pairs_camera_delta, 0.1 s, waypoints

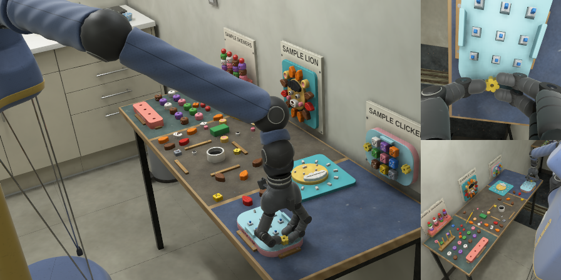R 192 264 1442, 11 89 45, 86 -31 40, 14, tips 0 -19 158, 15 18 160, -15 17 160. Base. Camera 1735, -11 -89 -45

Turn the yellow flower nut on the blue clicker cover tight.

position x=+2 y=+2 z=+1 rotation rx=+2.7 ry=+21.1 rz=+10.8 grip=-14 thumb thumb_x=+0 thumb_y=+8 thumb_z=-3 index index_x=+0 index_y=-5 index_z=-3 middle middle_x=+0 middle_y=-10 middle_z=-5 | base forward=+0 left=+0 turn_left=+0.0
